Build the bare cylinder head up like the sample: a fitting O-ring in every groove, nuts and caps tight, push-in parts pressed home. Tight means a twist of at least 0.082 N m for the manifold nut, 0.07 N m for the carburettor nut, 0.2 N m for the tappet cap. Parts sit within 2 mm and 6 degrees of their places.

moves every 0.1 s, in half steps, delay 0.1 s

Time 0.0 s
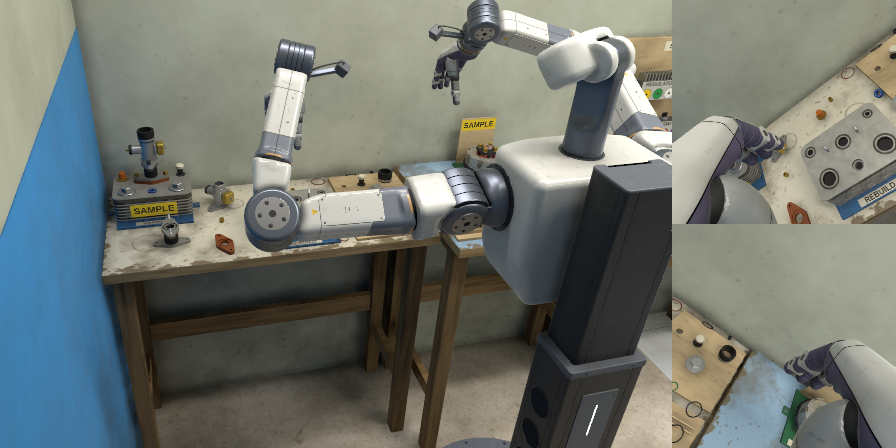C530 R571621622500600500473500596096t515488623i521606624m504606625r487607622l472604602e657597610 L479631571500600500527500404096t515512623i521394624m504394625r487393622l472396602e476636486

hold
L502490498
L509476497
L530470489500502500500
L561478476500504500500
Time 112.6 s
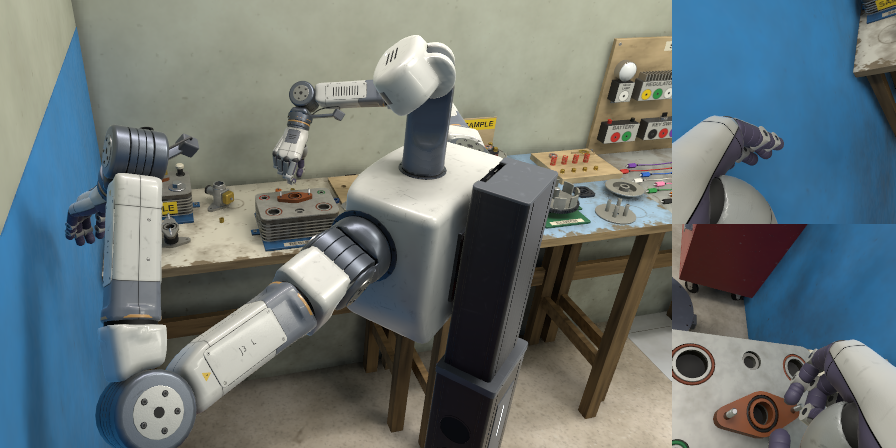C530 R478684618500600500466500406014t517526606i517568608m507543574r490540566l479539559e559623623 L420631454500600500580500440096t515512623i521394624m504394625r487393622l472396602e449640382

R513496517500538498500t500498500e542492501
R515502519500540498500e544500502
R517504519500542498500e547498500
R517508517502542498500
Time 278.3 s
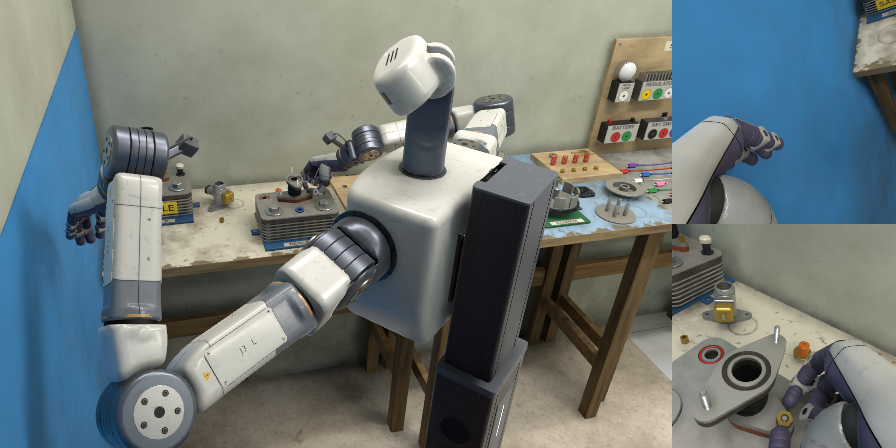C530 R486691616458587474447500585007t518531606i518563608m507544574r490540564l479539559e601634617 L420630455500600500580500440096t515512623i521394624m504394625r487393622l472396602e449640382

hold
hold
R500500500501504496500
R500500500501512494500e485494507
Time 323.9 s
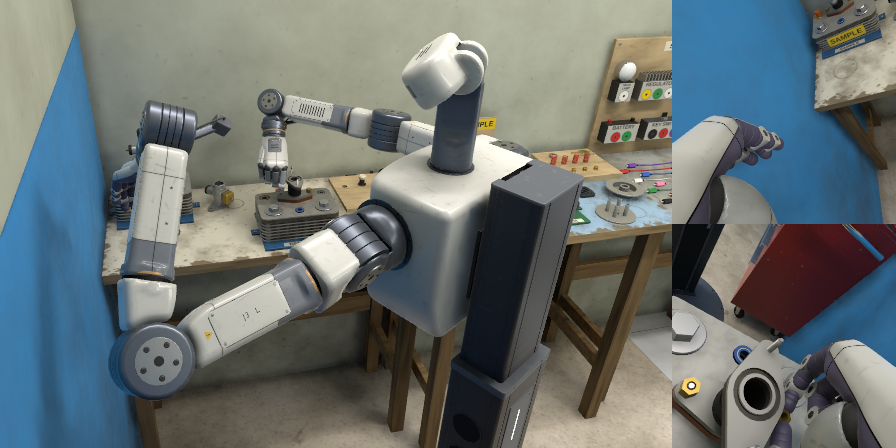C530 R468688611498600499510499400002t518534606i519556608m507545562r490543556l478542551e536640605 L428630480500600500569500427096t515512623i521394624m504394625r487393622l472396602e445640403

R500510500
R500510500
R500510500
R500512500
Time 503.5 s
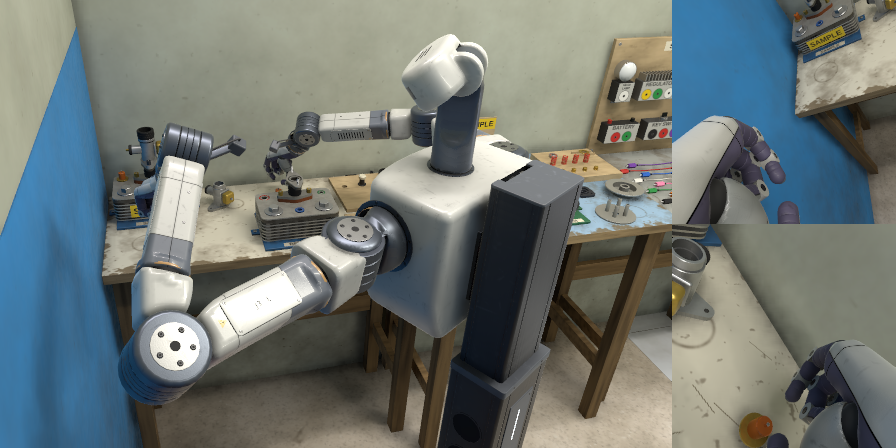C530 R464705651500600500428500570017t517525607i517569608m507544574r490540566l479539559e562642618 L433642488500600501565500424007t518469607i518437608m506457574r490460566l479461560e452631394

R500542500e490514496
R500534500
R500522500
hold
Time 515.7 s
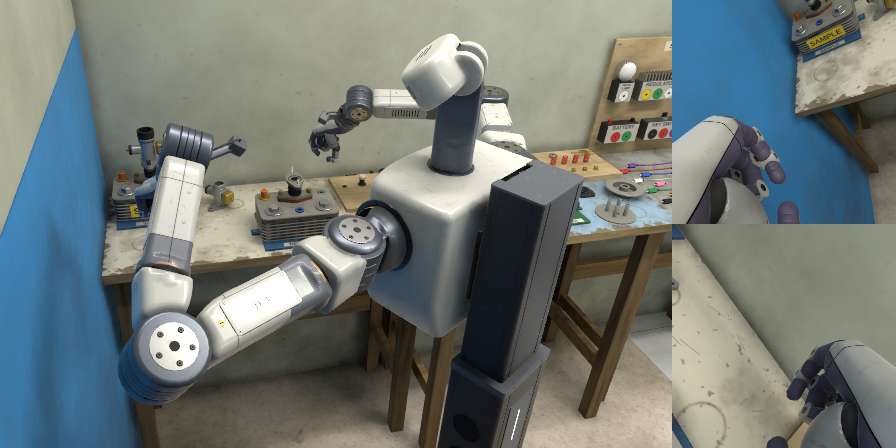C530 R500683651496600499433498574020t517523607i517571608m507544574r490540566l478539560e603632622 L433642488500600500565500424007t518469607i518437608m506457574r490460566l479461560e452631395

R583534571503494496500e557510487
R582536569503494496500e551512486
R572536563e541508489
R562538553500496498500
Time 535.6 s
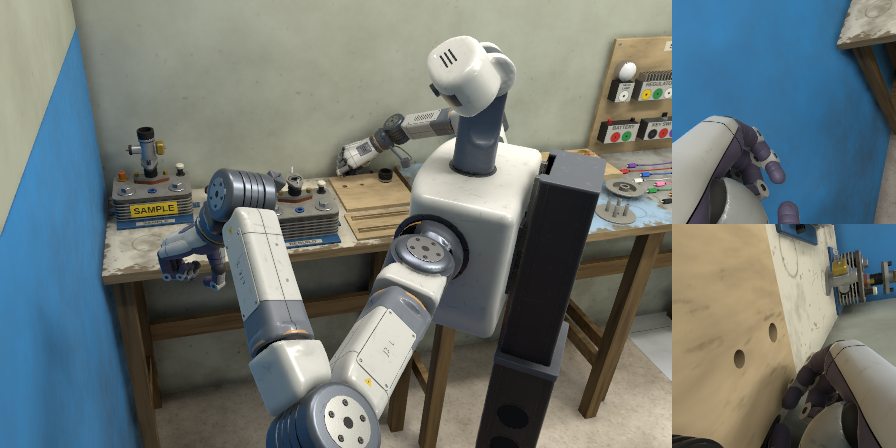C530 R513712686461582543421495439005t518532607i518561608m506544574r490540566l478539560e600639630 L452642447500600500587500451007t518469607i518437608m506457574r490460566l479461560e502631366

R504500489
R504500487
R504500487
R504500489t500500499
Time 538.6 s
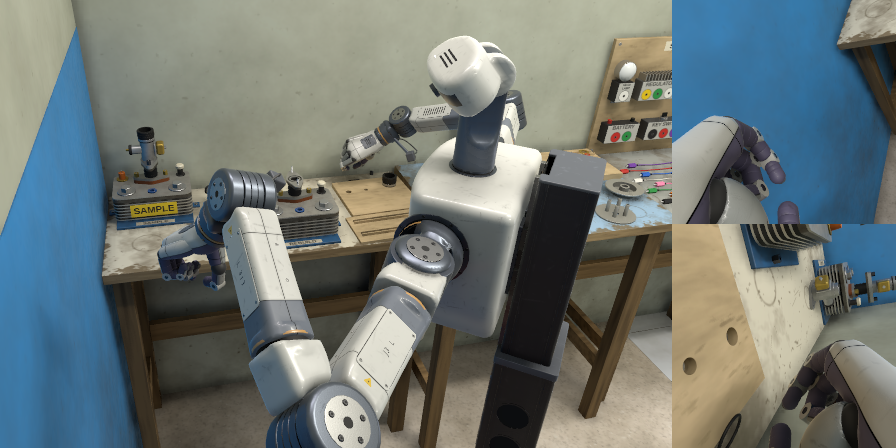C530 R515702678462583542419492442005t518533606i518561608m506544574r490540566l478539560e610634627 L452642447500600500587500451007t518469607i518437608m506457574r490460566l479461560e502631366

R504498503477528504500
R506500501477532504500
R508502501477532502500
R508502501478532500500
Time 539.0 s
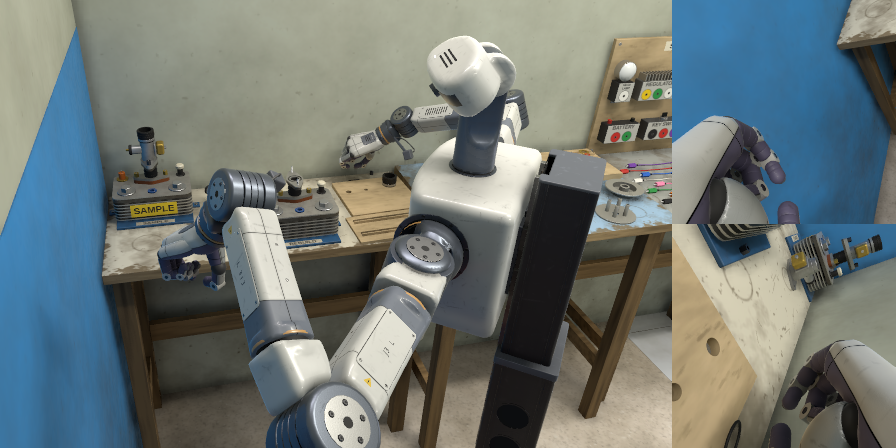C530 R516702678468588535409481463005t518533606i518561608m506544574r490540566l478539560e612634626 L452642447500600500587500451007t518469607i518437608m506457574r490460566l479461560e502631366

R508502503478532500500
R506502501480534501500
R506502501480534501500
R506502501480534499500
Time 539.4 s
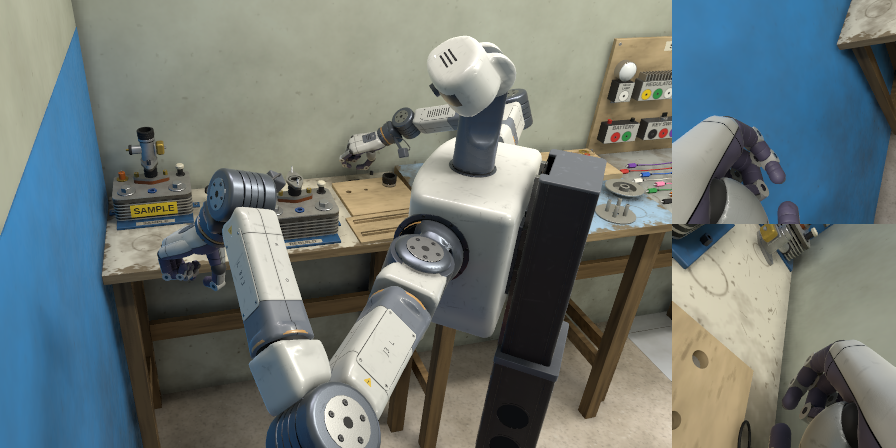C530 R518703678474593528404478485005t518533606i518561608m506544574r490540566l478539560e614633626 L452642447500600500587500451007t518469607i518437608m506457574r490460566l479461560e502631366

R506502503480534499500
R506504503480536497500
R506502503482536497500
R506502501483536495500
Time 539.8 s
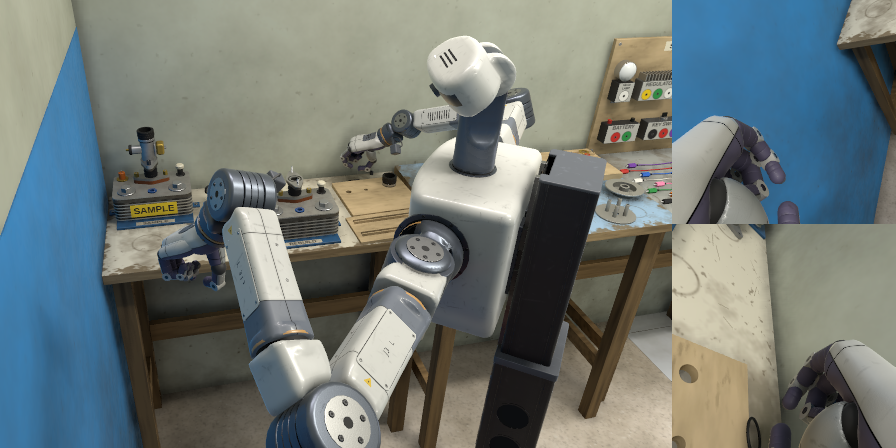C530 R519703678482597519403479515005t518533606i518561608m506544574r490540566l478539560e615632625 L452642447500600500587500451007t518469607i518437608m506457574r490460566l479461560e502631366

R506502501483536495500
R506504501483536495500
R506504503485538493500
R504506503485538493500
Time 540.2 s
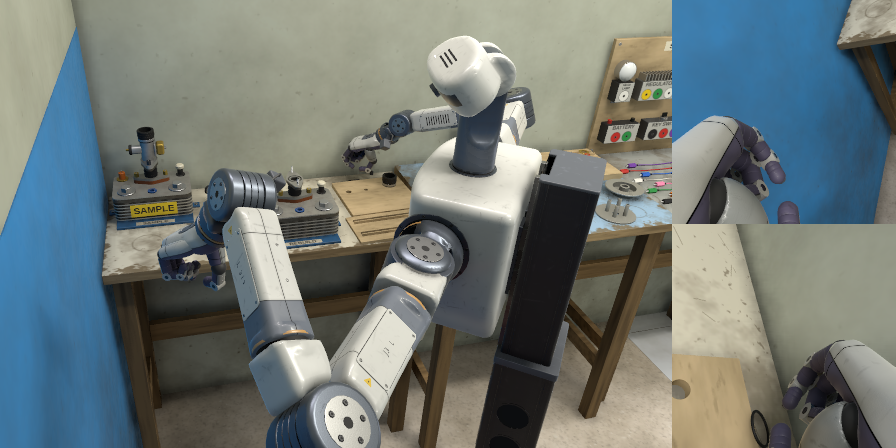C530 R521704678490599511410486541005t518533606i518561608m506544574r490540566l478539560e615632625 L452642447500600500587500451007t518469607i518437608m506457574r490460566l479461560e502631366

R504506503485536493500
R504506503487534492500
R502504502489530492500
R500502500493524495500
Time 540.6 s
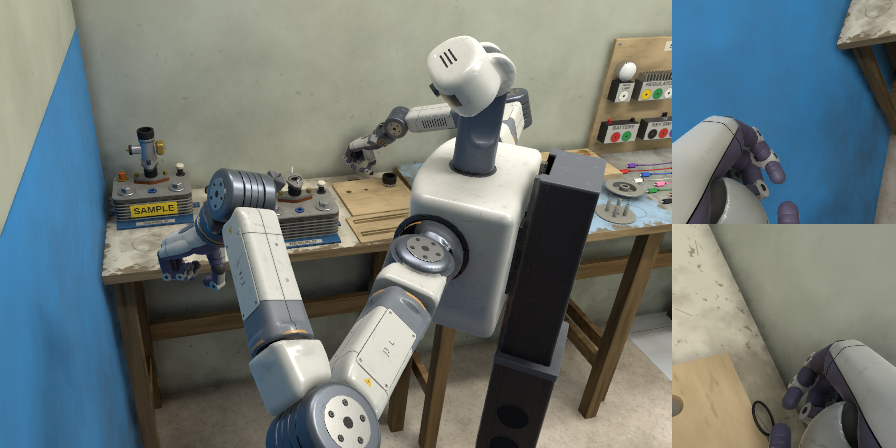C530 R522705678496600504420494560005t518533606i518561608m506544574r490540566l478539560e613633626 L452642447500600500587500451007t518469607i518437608m506457574r490460566l479461560e502631366

R500502500495516495500
R500502500498508498500
hold
R502502500500502500500
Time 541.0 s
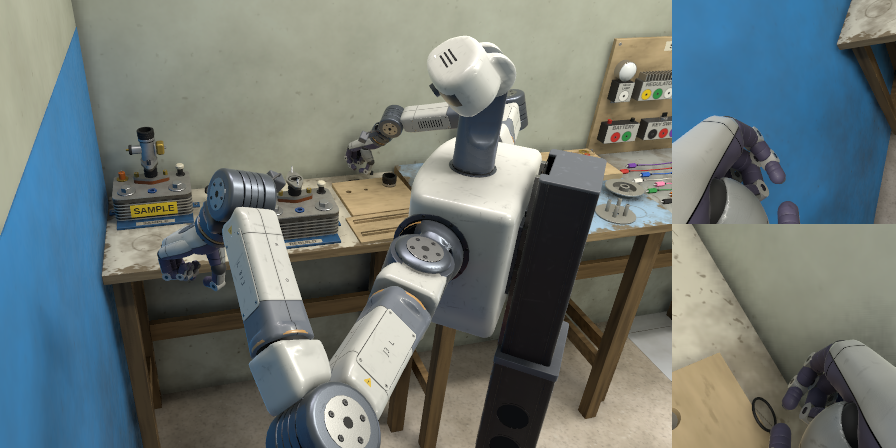C530 R522706678499600500428499570005t518533606i518561608m506544574r490540566l478539560e611634626 L452642447500600500587500451007t518469607i518437608m506457574r490460566l479461560e502631366

hold
R500500500
hold
R500506500
R500518500
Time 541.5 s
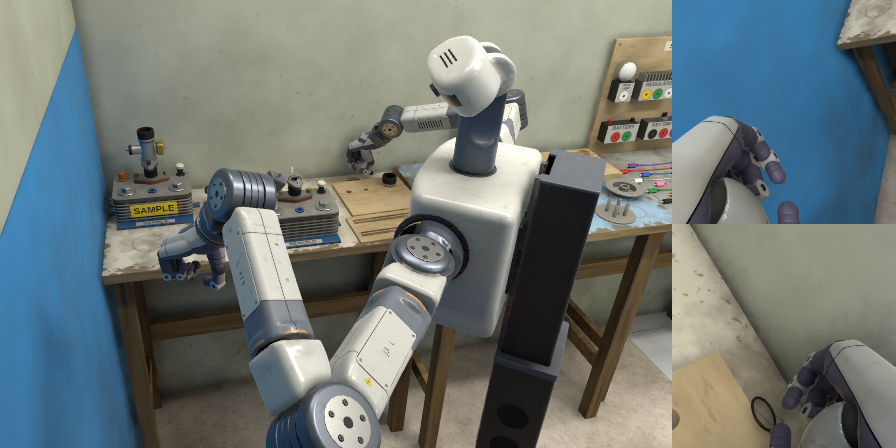C530 R522706678499600501429499570005t518533606i518561608m506544574r490540566l478539560e611634626 L452642447500600500587500451007t518469607i518437608m506457574r490460566l479461560e502631366

R500530498
R500532500
R502528500
R500520500
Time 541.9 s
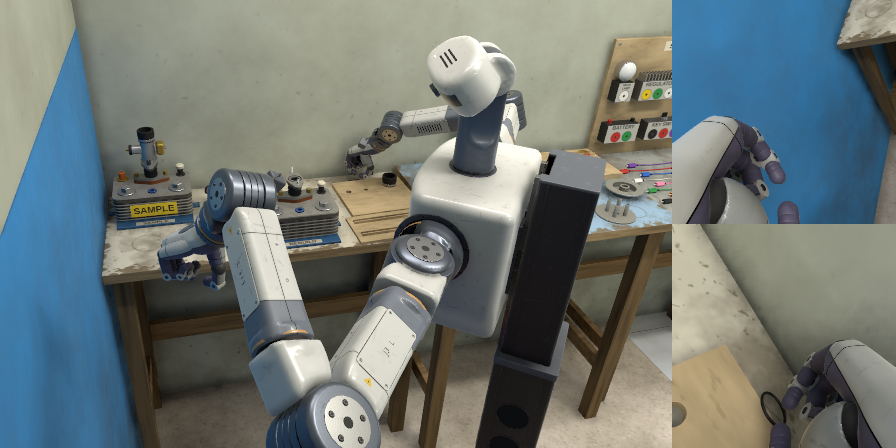C530 R522711678500600500429499570005t518533606i518561608m506544574r490540566l478539560e610635627 L452642447500600500587500451007t518469607i518437608m506457574r490460566l479461560e502631366

R500512500
hold
hold
hold
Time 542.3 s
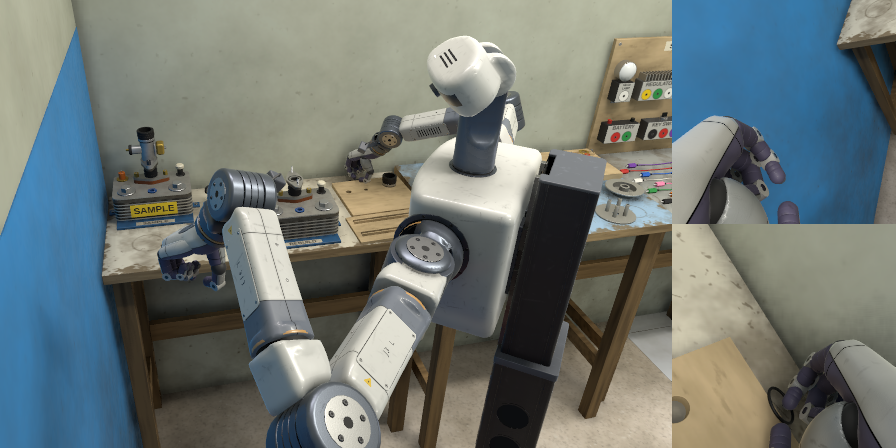C530 R522713678499600500429499570005t518533606i518561608m506544574r490540566l478539560e609635627 L452642447500600500587500451007t518469607i518437608m506457574r490460566l479461560e502631366

Rt500505500i501495500
hold
Ri501495500
Ri500495500
Ri500495500
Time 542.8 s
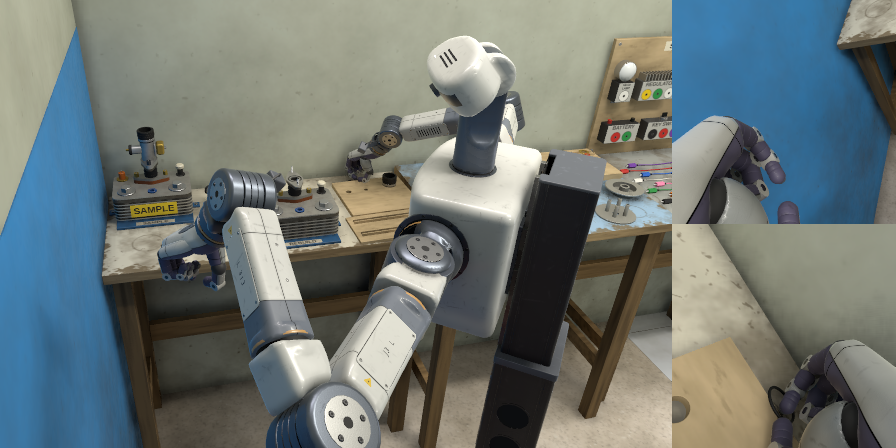C530 R522713678499600500429499570000t518537606i519556608m506544574r490540566l478539560e609635627 L452642447500600500587500451007t518469607i518437608m506457574r490460566l479461560e502631366

Rt500496500i500499499
Rt500499499i501498498r500500499l501500499
Rt500501498i501496496m500500497r500500497l501500497
Ri501496498
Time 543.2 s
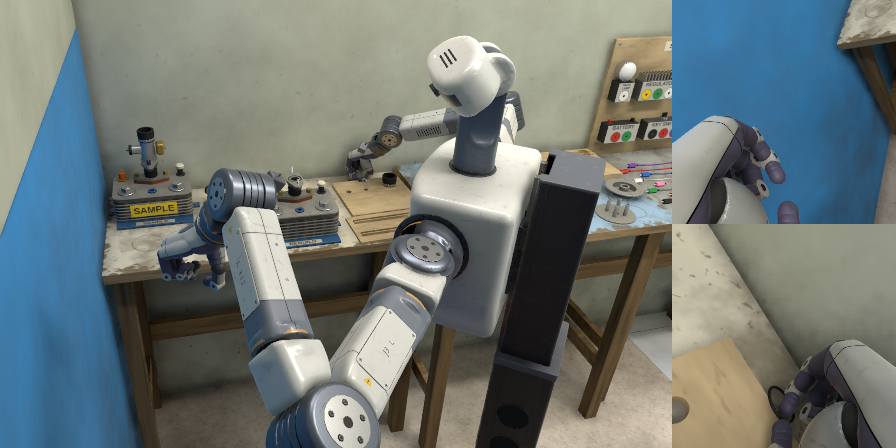C530 R522714678499600500429499570000t518536605i519554608m507544573r490540565l479539558e609635627 L452642447500600500587500451007t518469607i518437608m506457574r490460566l479461560e502631366

Ri500497498m500500497r500500497l501500497
Rt500503500i500497500m500500497r500500497l501500498
Rt500502500i500498500m500500497l500500498
Rm500500497r500500497l500500498
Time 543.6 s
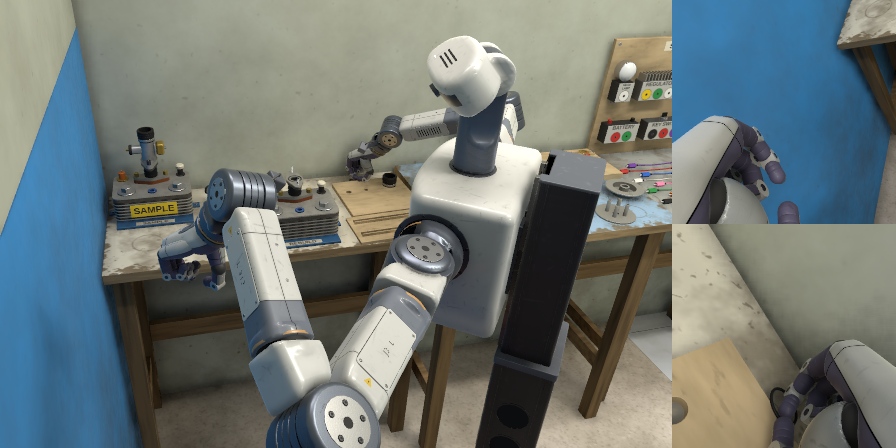C530 R522713678499600501429499570000t518537605i519552607m507544569r490540561l479539556e609635627 L452642447500600500587500451007t518469607i518437608m506457574r490460566l479461560e502631366

Rt500503499i500497499m500500497l500500498
R500496500t500504499m500500497r500501498l500501498
R500488500m500500497r500501498
R500482500i501496498l500501499
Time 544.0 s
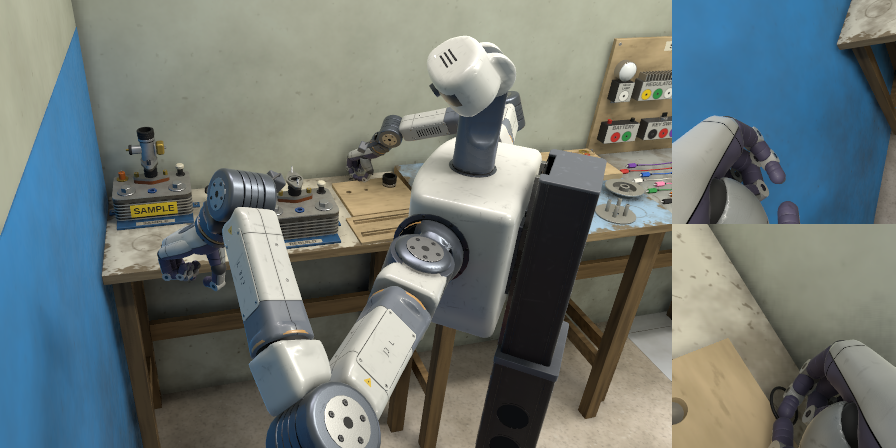C530 R522713678499600500429499570000t518537606i519551607m507544566r490540559l479540553e610635627 L452642447500600500587500451007t518469607i518437608m506457574r490460566l479461560e502631366

R500478500t501505498m500501498r499501499l500501499
R500474500r499501499l500501499
R500474500l500501499
R500484500
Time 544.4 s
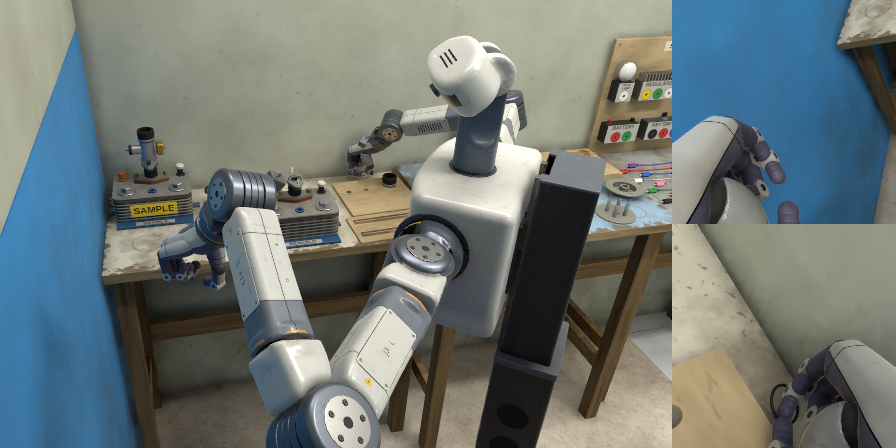C530 R522708678499600501429499570000t518538607i520551607m507545563r490541557l478542552e611634627 L452642447500600500587500451007t518469607i518437608m506457574r490460566l479461560e502631366

Rt500506497r500501499
hold
hold
R495486495
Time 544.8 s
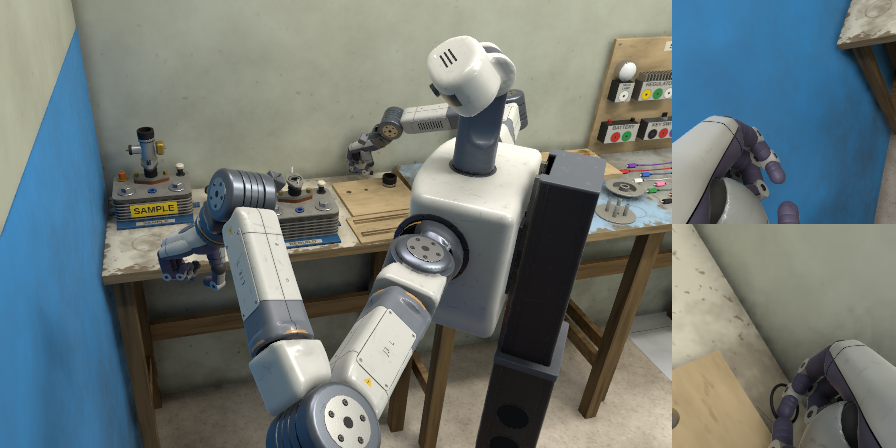C530 R522707678499600501429499570000t518538607i520551607m507545563r490542556l478542551e611634627 L452642447500600500587500451007t518469607i518437608m506457574r490460566l479461560e502631366

R490472486500498500500
R481458468500496500500
R470454450500496500500
R457450432500496500500
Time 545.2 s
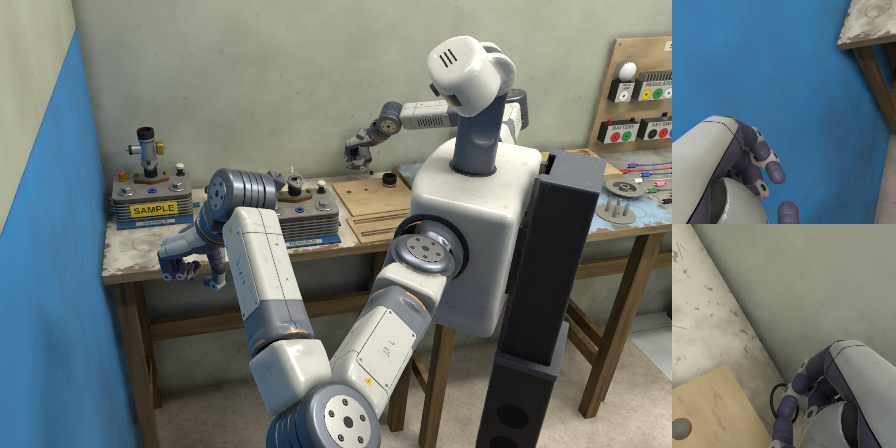C530 R520701674499600500428499569000t518538607i520551607m507545563r490542556l478542551e612633626 L452642447500600500587500451007t518469607i518437608m506457574r490460566l479461560e502631366

R447450418500494500500
R443452409500492500500
R439452406500492500500
R439452404498494500500
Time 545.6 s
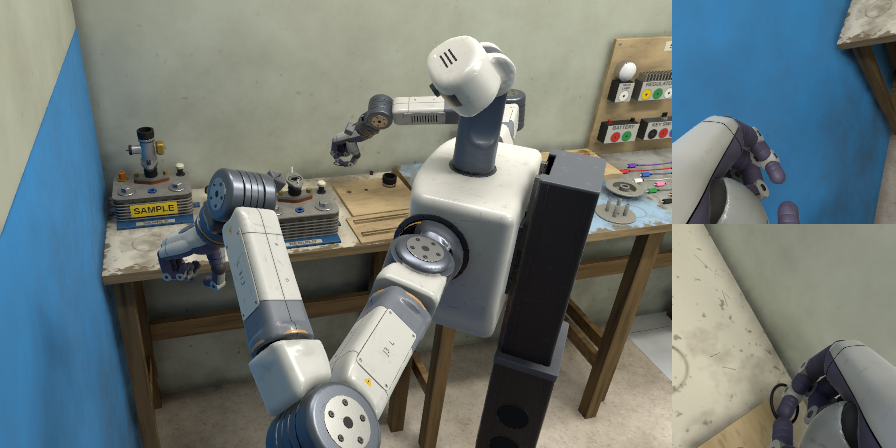C530 R509691657499600501425499566000t518538607i520551607m507545563r490542556l478542551e610633627 L452642447500600500587500451007t518469607i518437608m506457574r490460566l479461560e502631366

R439452404498494500500e455508517
R439452404498492500500e444506517
R439450404500492500500e434506515
R441452407500492498500e429510514
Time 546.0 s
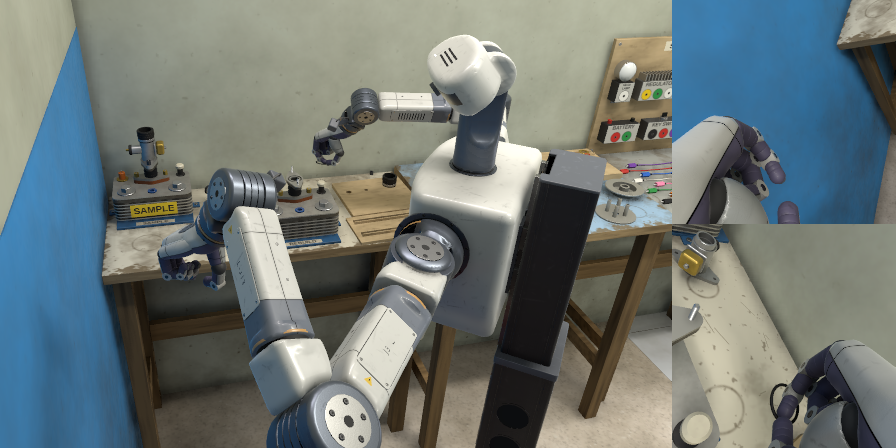C530 R495680635499600500421499562000t518538607i520551607m507545563r490542556l478542551e598636630 L452642447500600500587500451007t518469607i518437608m506457574r490460566l479461560e502631366

R441452407500494500500e421504513
R441462407498494500500
R446474414498494500500
R460508438498494500500
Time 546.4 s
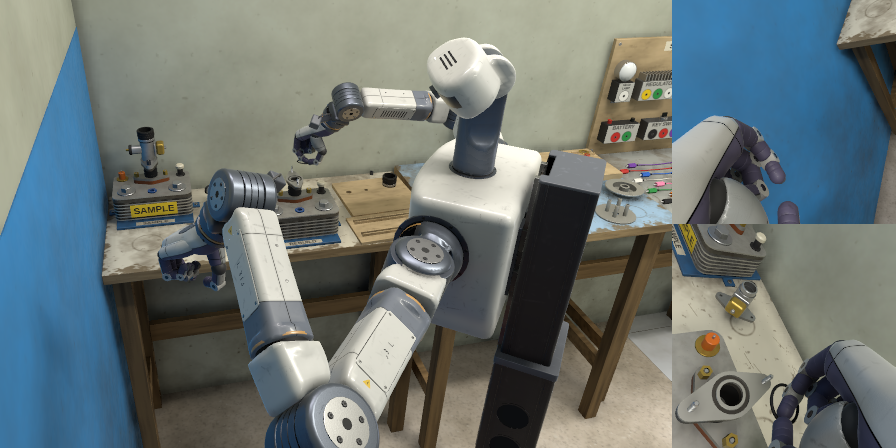C530 R485672619499600500419499559000t518538607i520551607m507545563r490542556l478542551e586636632 L452642447500600500587500451007t518469607i518437608m506457574r490460566l479461560e501631366

R481540470500496500500
R495548491
R500534500500498500500
R500522500
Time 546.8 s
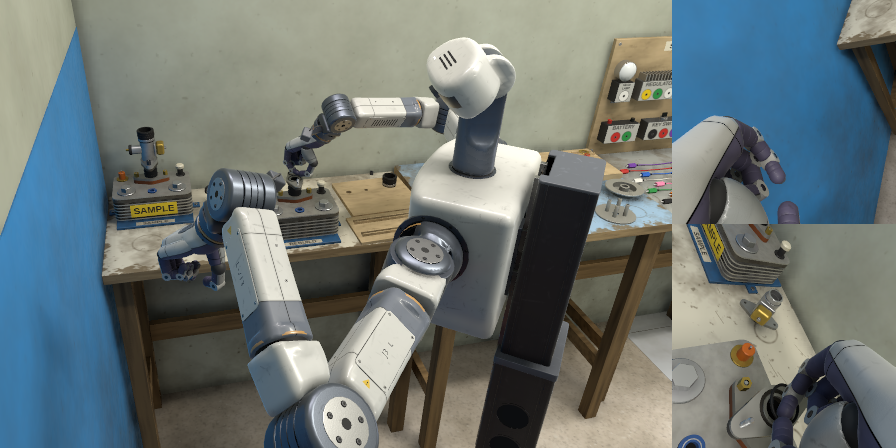C530 R481678613499600500418499557000t518538607i520551607m507545563r490542556l478542551e578639632 L452642447500600500587500451007t518469607i518437608m506457574r490460566l479461560e501631366

R500514500
R500508500
hold
hold
